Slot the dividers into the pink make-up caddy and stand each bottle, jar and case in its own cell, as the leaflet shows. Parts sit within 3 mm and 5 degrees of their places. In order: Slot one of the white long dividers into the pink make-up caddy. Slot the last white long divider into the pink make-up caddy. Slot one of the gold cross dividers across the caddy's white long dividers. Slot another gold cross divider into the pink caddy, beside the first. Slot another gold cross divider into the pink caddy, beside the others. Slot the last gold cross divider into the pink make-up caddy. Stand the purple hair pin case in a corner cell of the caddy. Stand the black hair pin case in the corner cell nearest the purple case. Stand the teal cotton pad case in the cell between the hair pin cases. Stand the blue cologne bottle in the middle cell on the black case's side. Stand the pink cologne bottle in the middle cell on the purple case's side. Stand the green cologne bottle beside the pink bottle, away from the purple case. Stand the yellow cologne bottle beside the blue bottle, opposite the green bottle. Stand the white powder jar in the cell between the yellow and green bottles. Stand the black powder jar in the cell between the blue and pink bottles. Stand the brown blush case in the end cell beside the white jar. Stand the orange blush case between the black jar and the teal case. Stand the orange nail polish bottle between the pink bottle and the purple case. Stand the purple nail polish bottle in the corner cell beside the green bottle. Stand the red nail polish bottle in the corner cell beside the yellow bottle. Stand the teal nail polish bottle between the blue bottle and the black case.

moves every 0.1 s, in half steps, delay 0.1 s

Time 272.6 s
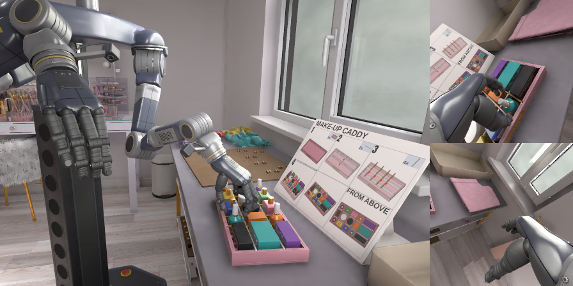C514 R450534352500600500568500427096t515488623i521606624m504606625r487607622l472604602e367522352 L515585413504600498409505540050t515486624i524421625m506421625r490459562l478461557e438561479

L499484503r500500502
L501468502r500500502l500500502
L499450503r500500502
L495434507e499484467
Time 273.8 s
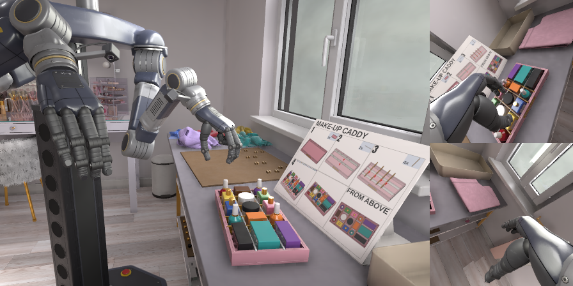C514 R450534353500600500568500427096t515488623i521606624m504606625r487607622l472604602e367522352 L503554428505600497409506540050t515486624i524421625m506421625r490459566l478461559e436559475

hold
hold
hold
hold
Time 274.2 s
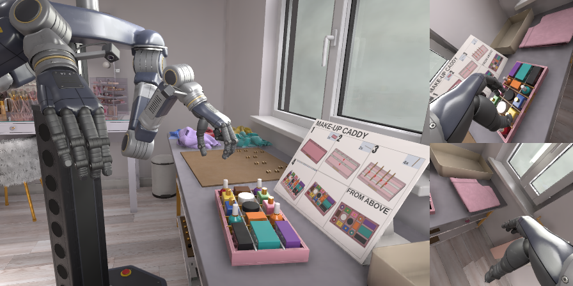C514 R450534352500600500568500427096t515488623i521606624m504606625r487607622l472604602e367522351 L501552430504600498409505540050t515486624i524421625m506421625r490459566l478461559e435560475

hold
hold
hold
hold
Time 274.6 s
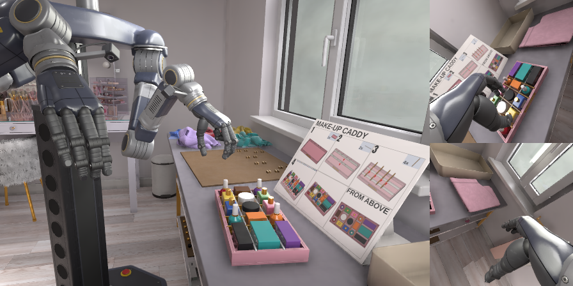C514 R450534353500600500568500427096t515488623i521606624m504606625r487607622l472604602e367522351 L501552430504600498409505540050t515486624i524421625m506421625r490459566l478461559e435560475

hold
hold
hold
hold
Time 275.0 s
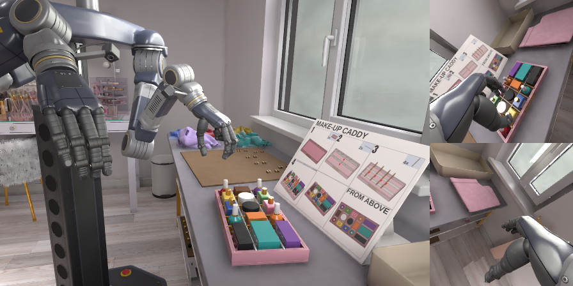C514 R450534352500600500568500427096t515488623i521606624m504606625r487607622l472604602e367522351 L501552430504600498409505540050t515486624i524421625m506421625r490459566l478461559e435560475

done
